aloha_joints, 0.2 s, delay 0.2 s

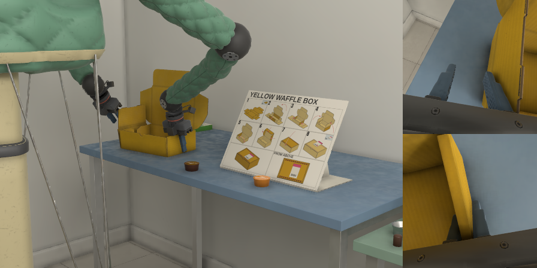R joints 64 -5 -115 79 48 -60 -100, 604 313 20, 27 12 -96, 41 -91 0, 9. L joints 28 87 -88 123 -9 -52 -63, 436 576 107, 57 27 -78, 42 -91 0, 45. Torso joints 930. Base. Camera -364 -1690 509, 46 87 -19, 88 -47 -1
[0.486, 1.517, -1.541, 2.150, -0.152, -0.916, -1.105, 0.41, 1.121, -0.087, -2.016, 1.371, 0.837, -1.043, -1.750, 0.08, 0.930, 0.000, 0.000, 0.000]

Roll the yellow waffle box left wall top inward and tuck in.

[0.598, 1.493, -1.469, 2.126, 0.408, -0.865, -1.514, 0.41, 1.116, -0.087, -2.023, 1.370, 0.805, -1.032, -1.735, 0.00, 0.930, 0.000, 0.000, 0.000]
